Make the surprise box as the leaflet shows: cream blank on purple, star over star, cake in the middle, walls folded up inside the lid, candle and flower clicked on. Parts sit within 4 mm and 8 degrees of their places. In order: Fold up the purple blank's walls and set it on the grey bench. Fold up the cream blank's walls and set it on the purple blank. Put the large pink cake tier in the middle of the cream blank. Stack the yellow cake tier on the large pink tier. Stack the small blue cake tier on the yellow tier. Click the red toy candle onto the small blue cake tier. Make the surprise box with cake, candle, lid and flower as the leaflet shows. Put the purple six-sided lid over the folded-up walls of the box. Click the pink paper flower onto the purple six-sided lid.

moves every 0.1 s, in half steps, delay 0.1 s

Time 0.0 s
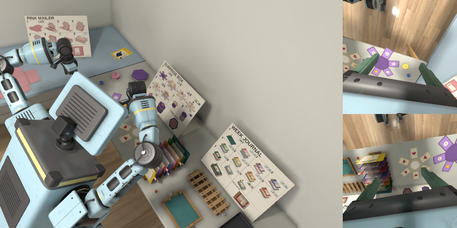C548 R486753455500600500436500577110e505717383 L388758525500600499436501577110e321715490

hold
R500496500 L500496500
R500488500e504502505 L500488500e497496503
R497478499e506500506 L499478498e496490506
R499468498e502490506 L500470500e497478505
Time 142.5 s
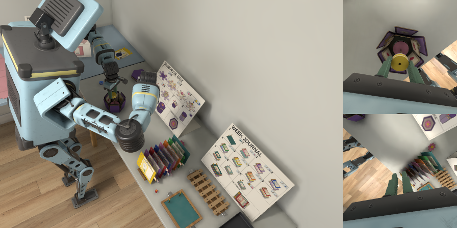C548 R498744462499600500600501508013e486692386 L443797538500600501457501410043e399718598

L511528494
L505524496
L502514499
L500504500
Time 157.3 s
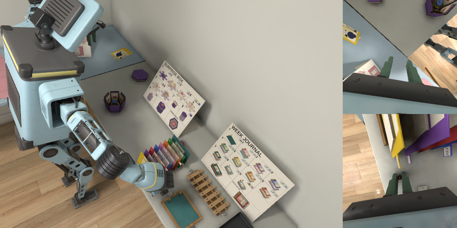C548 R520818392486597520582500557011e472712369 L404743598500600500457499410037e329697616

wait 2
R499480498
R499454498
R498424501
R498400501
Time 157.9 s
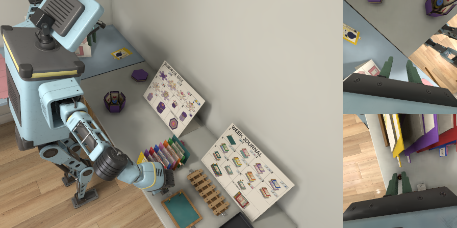C548 R520813392486597520582500557011e469710366 L404743598500600499457499410037e329697616

R500384500
R500378500
R497380505
R494388513
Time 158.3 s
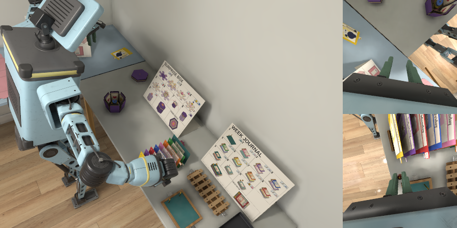C548 R520788392487597520582499557011e458708358 L404743598500600499457499410037e329697616

R484406528
R475426546
R468448568
R460468587
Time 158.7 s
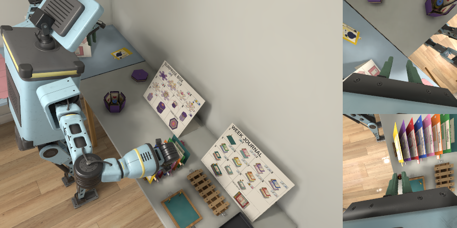C548 R516767398487597520582500557011e454707356 L404743598500600499457499410037e329697616

R450486603
R446494611
R445498613
R444500616
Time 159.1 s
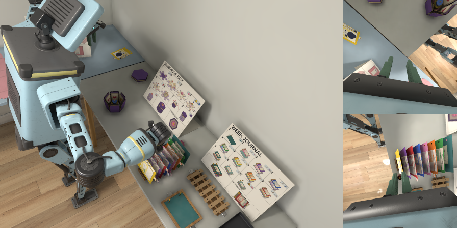C548 R506763419486597519582500557011e456706357 L404744598500600500457499410037e329697616

R443500614
R443500614
R444500616
R446500615e576498563
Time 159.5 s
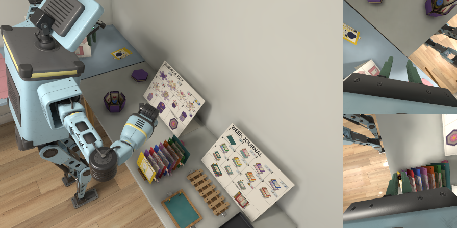C548 R493763444486597519582500557011e467706364 L404743598500600500457499410037e329697616

R445500613e578492575
R445498613e578490588
R443500614e576494601
R443498614e569494612
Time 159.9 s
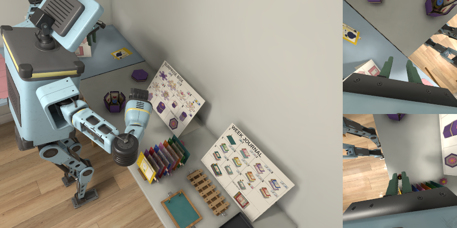C548 R480763469486597519582500557011e485705382 L404744598499600499457499410037e329697616

R445500613e559494626
R445498613e548496632
R443498614e535496638
R443500614e523498638
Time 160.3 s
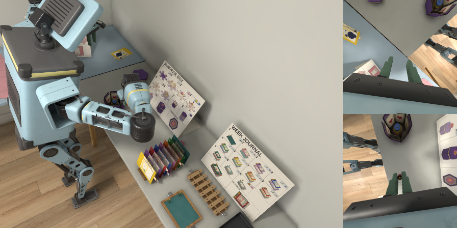C548 R468762494486597519582500557011e498703410 L404743598500600500457500410037e329697616

R445500613e509498634
R446504609e496502628
R452518596e489510611
R460534581e484520592
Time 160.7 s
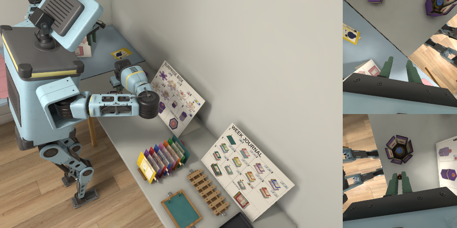C548 R455763519486597519582501557011e500703441 L404743598500600500457499410037e329697616

R472556562e483534569
R481574544e484544547
R491590524e488552527
R499596509e491554511
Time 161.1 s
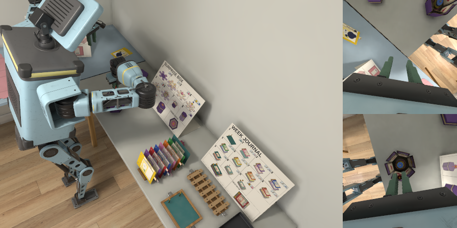C548 R448774533486597519582501557011e496710458 L404743598500600500457500410037e329697616

R503578501e494544502
R502554499e496530499
R502528499e497514499
hold
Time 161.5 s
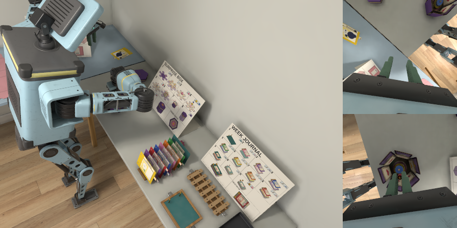C548 R447791535486597520582500557011e494719460 L404743598500600500457499410037e329697616

hold
hold
R492518503
R485538507
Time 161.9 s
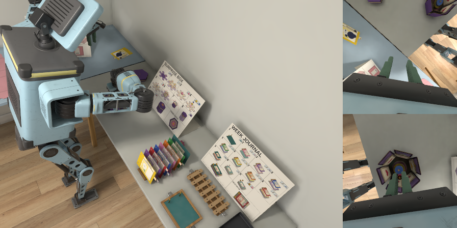C548 R447792535486597520582500557011e494720460 L404743598500600500457499410037e329697616

R487544506
R494536502
R498522501502502499500
hold
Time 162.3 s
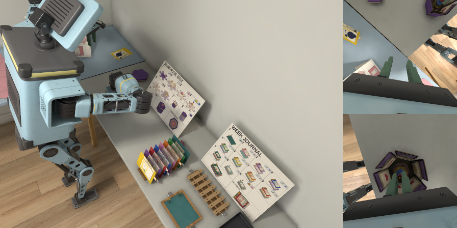C548 R445801536486597520582500557011e492725462 L404744598500600499457499410037e329697616

hold
hold
R500506500
R500512500
R500514500
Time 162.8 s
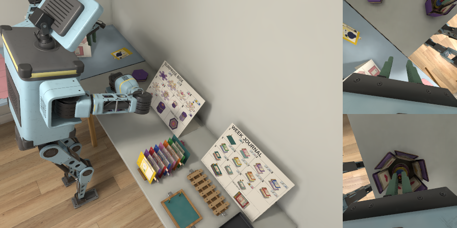C548 R445802536486597520582500557011e492726462 L404743598500600500457499410037e329697616

R500512500
R500514500
R500514500
hold
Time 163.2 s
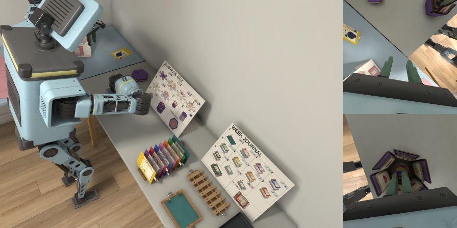C548 R445804536486597521582500557011e491728462 L404743598500600500457499410037e329697616

hold
R500504500
R500498500
R500496500
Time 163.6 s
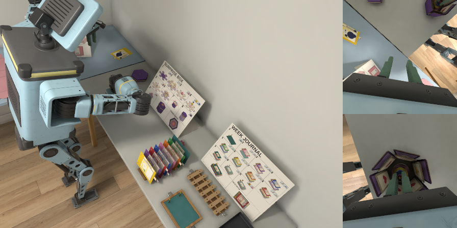C548 R445805536486597521582500557011e491728462 L404744598500600499457499410037e329697616

hold
hold
hold
R500494500
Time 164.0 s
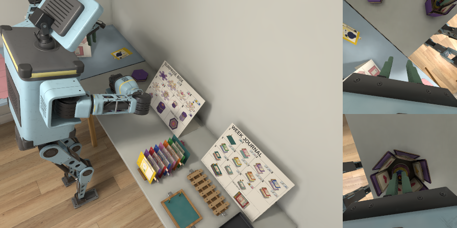C548 R445804536486597520582500557011e491727462 L404743598500600500457499410037e329697616

R500488500
hold
hold
hold
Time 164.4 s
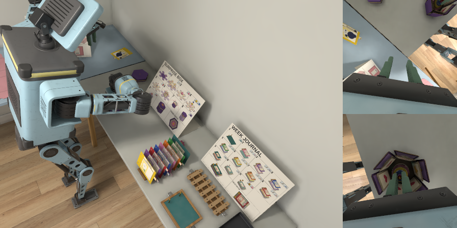C548 R445803536486597521582500557011e491727462 L404743598500600500457499410037e329697616

R500508500
R500512500500500500511
R501510502
hold
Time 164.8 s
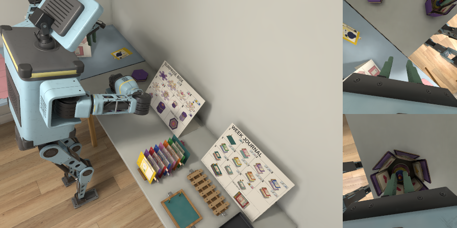C548 R445804536486597520582500557022e491727462 L404743598500600500457499410037e329697616

hold
R500496500 L501502497500502500497
R500480500 L509510484500504500500
R501460497 L521522468500508500494
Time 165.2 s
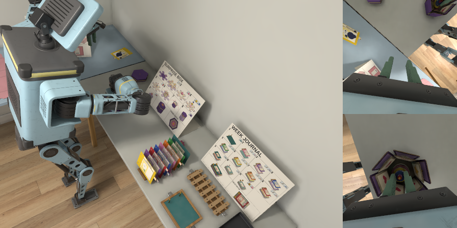C548 R445804536486597520582500557022e491728462 L404744597500600500457499410034e329697616

R504436494e513458496 L535538446500514500500
R510420486498502501500e518446485 L547550427500518500493
R532426458496508499500e526448458 L554556417500520500500
R552438428495514497500 L556560410500520500493e605508499
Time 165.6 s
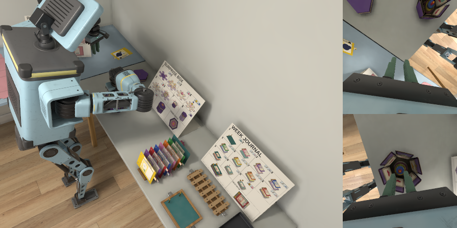C548 R447789534487597520583500556022e494719460 L413753585499600500447500415022e341698618

R563444411492518496500 L558562407500522500500e611514490
R566442408491518497500 L559558406499522498494e612520482
R566444408491518497500 L558562407497522499500e611528472
R564446407491518497500 L556562410497522499500e608534464
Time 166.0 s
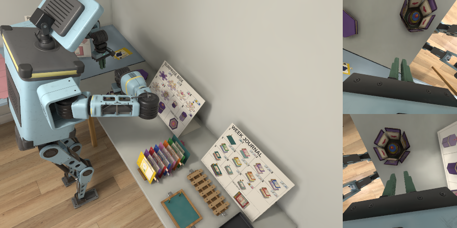C548 R461776515492598516590500544022e500709441 L426767564499600500433500425008e365701616

R566444406491518497500 L554556415499520498500e600532458
R566446406491520497500 L548552423500518500492
R566442406491520497500 L536538444500514500500
R566442406489518497500 L523526463497510499500
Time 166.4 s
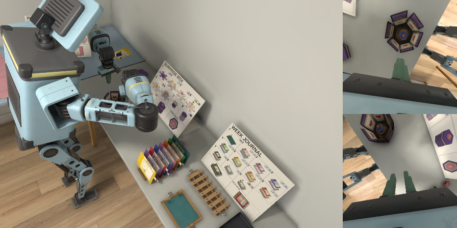C548 R475764494497599511595500530022e499701418 L437779547499600501423499436000e388708607

R566444406489518497500 L511512482
R566444406489518499500
R561448412491518499500e464488423
R556452420491516499500e468488441
